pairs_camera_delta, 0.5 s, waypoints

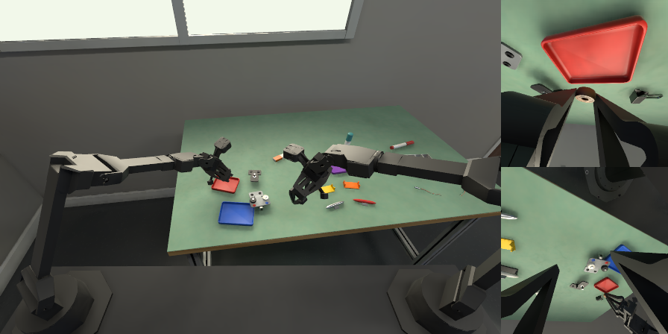R 154 86 724, -23 56 79, -68 49 -54, 66. L -94 27 931, 41 25 88, -75 -45 48, 23. Camera 712, 0 -73 -68

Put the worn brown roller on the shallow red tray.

R: position x=-1 y=-1 z=+0 rotation rx=+0.1 ry=-0.1 rz=+0.2 | L: position x=-12 y=+18 z=+12 rotation rx=+0.3 ry=-1.0 rz=-1.0 grip=-4
